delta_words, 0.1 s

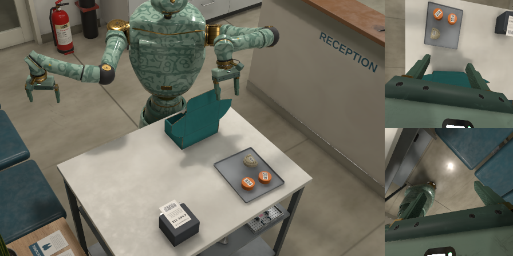R -601 1278 1479, 0 100 0, -100 0 -2, 110. L 211 1136 1392, 16 91 -37, -88 -4 -47, 82. Base. Camera 1466, 4 69 72, 100 -5 0

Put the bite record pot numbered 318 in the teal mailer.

R right 0 L right 35 down 32 near 31 tipnear 1 tipright 1 open 3 B500500500
